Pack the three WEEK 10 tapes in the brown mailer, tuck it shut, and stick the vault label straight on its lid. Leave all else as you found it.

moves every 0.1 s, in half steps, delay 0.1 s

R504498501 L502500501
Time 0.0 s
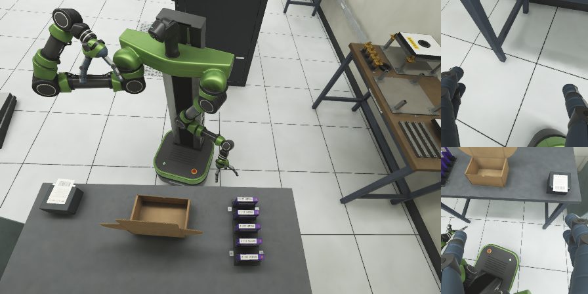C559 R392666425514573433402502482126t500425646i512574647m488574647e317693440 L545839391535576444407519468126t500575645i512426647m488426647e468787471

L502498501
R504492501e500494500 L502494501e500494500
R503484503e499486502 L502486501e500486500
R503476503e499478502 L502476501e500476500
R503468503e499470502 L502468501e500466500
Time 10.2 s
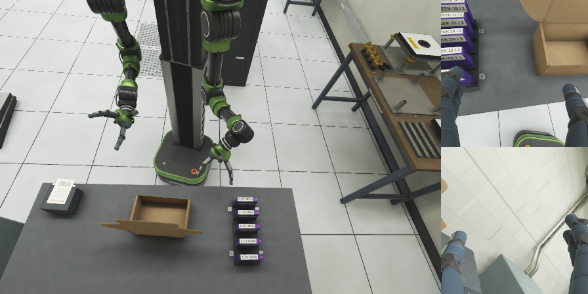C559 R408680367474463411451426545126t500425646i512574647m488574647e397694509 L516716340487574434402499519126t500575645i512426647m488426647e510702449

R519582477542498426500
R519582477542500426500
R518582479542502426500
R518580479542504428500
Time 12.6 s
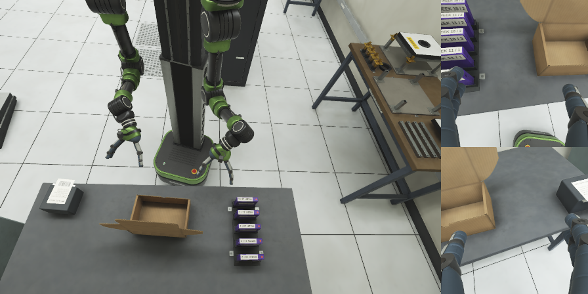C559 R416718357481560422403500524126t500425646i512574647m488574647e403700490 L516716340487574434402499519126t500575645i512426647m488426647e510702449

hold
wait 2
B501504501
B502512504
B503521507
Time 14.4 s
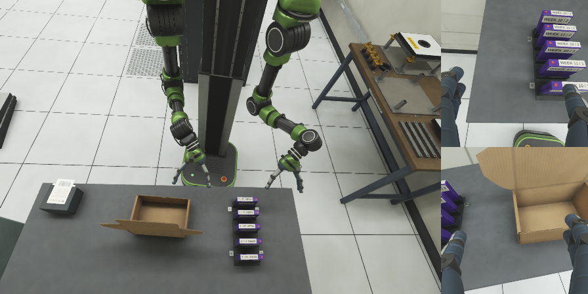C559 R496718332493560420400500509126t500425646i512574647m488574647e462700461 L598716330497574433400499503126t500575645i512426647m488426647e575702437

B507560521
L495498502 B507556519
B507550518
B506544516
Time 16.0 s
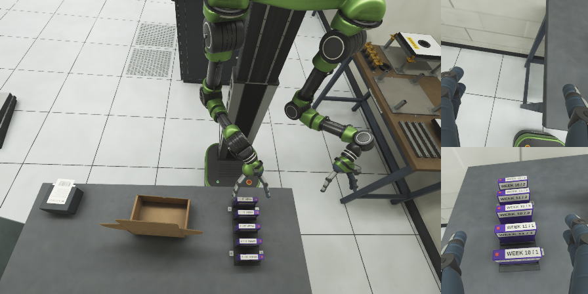C559 R556718322502560420400500498126t500425646i512574647m488574647e508700446 L657716331505574433400499492126t500575645i512426647m488426647e623702435

hold
hold
R498516506504500499500t500505500i500495500m500495500
R499536508508500501500
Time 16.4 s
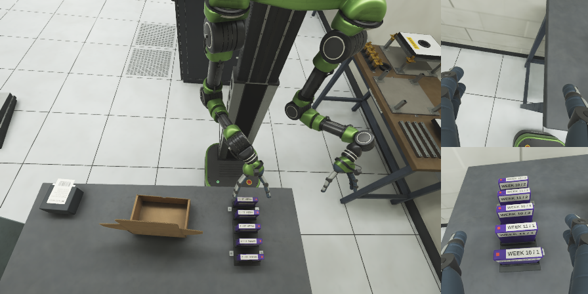C559 R556718322502560420400500498126t500425646i512574647m488574647e509700446 L657716331505574433400499492126t500575645i512426647m488426647e623702435

R501566515513502500500
R500586519517502499500t500504500i500496500m500496500
R500596519517502499500t500504500i500496500m500496500
R500594513515500499500t500505501i500496501m500496501
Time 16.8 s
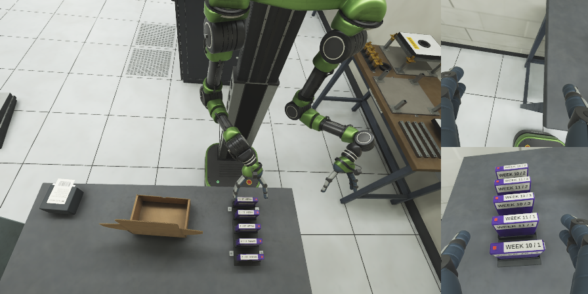C559 R556726323501564423400500499120t500431646i512568647m488568647e508700446 L657716331505574433400499492126t500575645i512426647m488426647e623702435

R500582506t500502500i500498500m500498500
R499564502t500507501i500495501m500495501
R499542502t500500499i500500499m500500499
Rt500506501i500496501m500496501
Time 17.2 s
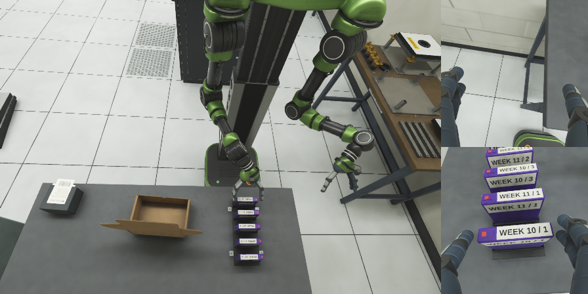C559 R557740325501569428400501499111t500436646i512563647m488563647e509700446 L657716331505574433400499492126t500575645i512426647m488426647e623702435

Rt500497499i500502499m500502499
hold
hold
Rt500507499i500493499m500493499
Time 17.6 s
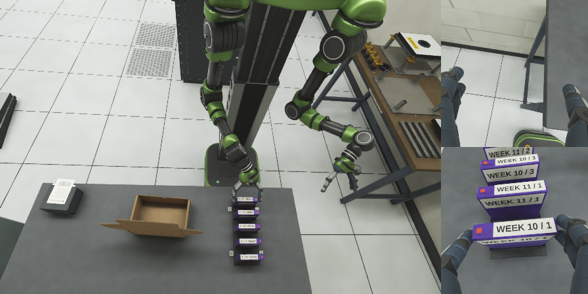C559 R557742325501569428400501499109t500437646i512563647m488563647e509700446 L657716331505574433400499492126t500575645i512426647m488426647e623702435

Rt500512500i500489500m500489500
Rt500512500i500488500m500488500
Rt500503501i500498501m500498501
Rt500512501i500492501m500492501
Rt500522501i500485501m500485501
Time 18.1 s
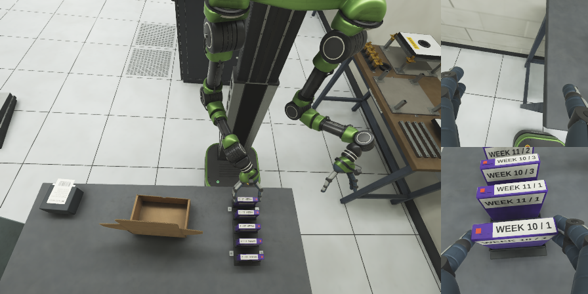C559 R557743325501569428400500499098t500442645i512557647m488557647e509700446 L657716331505574433400499492126t500575645i512426647m488426647e623702435

Rt500525500i500481501m500481501
Rt500525500i500479501m500479501
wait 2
R499488502i500479500m500479500
R499470502
R499442502
R499416504
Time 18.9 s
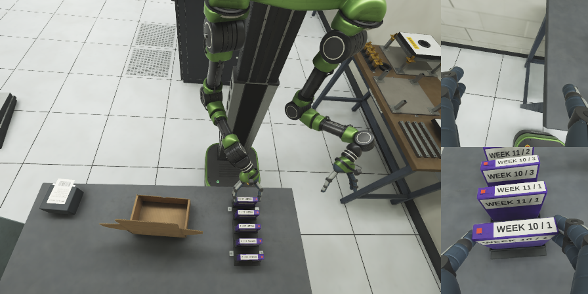C559 R557741325501569428400500499096t500444645i512557647m488557647e509700446 L657716331505574433400499492126t500575645i512426647m488426647e623702435

R498388506
R497368509500502500500
R485366507503508497500
R465382503510518491500
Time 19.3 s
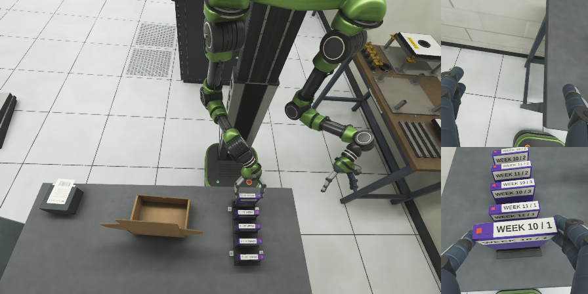C559 R556727325501569428400501499096t500444645i512557647m488557647e509700445 L657716331505574433400499492126t500575645i512426647m488426647e623702435

R444414498516526484500
R427452490520534479500
R420484487522538478500
R416500486523540476500
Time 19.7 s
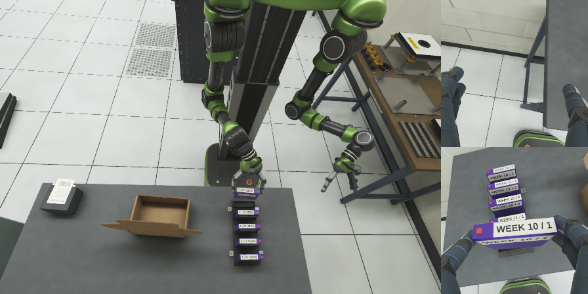C559 R548711324498575434401508513096t500444645i512557647m488557647e512701441 L657716331505574433400499492126t500575645i512426647m488426647e623702435

R416506486523540476500
R416508486523540476500
R414508485523540476500
R414510485523542476500
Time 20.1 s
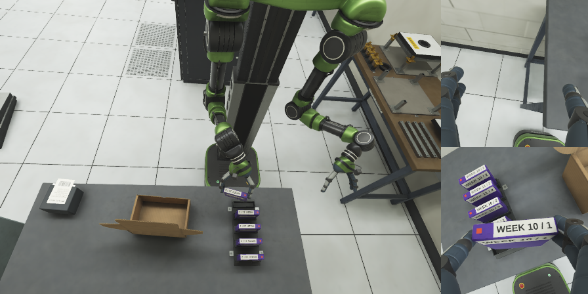C559 R537713322495583444407517532096t500444645i512557647m488557647e513701439 L657716331505574433400499492126t500575645i512426647m488426647e623702435

R414510485523542476500
R414510485523542476500
R415508484523540476500
R414510485523540476500
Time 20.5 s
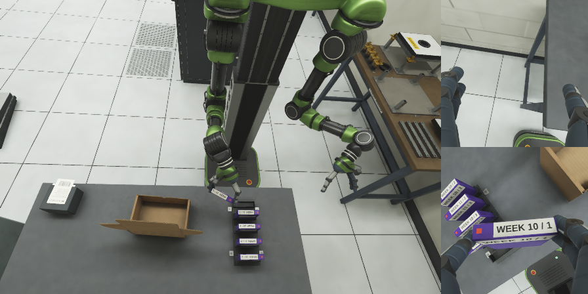C559 R523715320496590456419523554096t500444645i512557647m488557647e515702434 L657716331505574433400499492126t500575645i512426647m488426647e623702435

R412510485523540476500
R412510485523542476500
R410510484523542476500
R410510484523540476500
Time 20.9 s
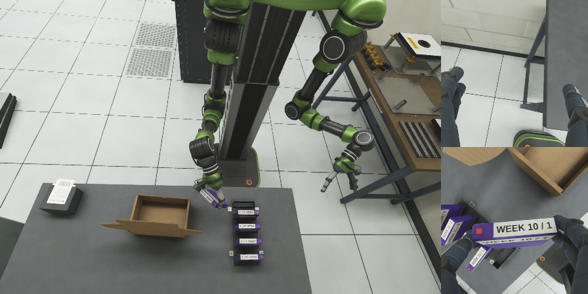C559 R510717317500595468436524573096t500444645i512557647m488557647e514702426 L657716331505574433400499492126t500575645i512426647m488426647e623702435

R406510485523540476500
R404510484523540476500
R400512483523540476500
R396514482523540476500
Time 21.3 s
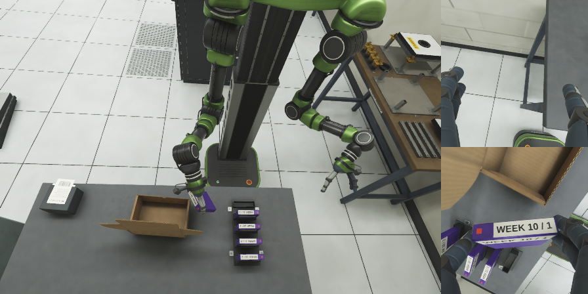C559 R496719314507598480457521588096t500444645i512557647m488557647e510701417 L657716331505574433400499492126t500575645i512426647m488426647e623702435

R392514482523540476500
R389514483523540476500
R389514483523540476500
R393514485523540476500
